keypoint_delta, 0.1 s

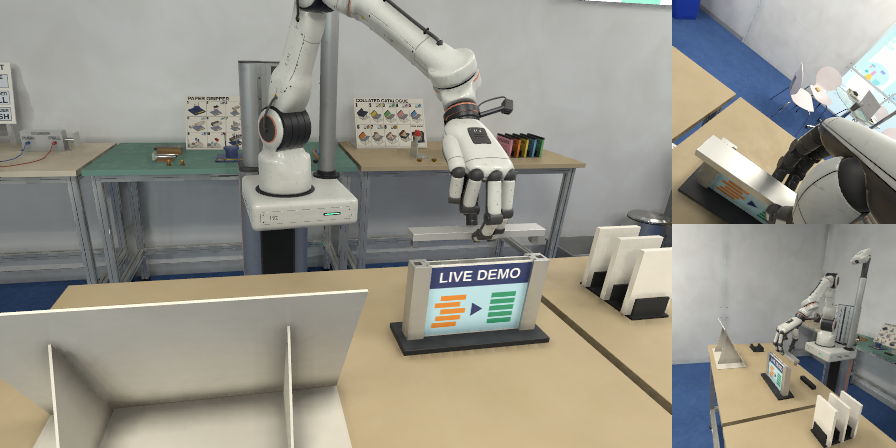R 271 291 748, 0 100 1, 19 1 -98, 25, tips 21 44 176, 33 91 178, 8 91 178, -14 60 80, -31 59 72. Base. Camera 502, 1 36 93, 100 -3 0

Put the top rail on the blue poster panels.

R500497471504501481499500511t504538485i498481494m499482492r500500500l501500500 B500500500
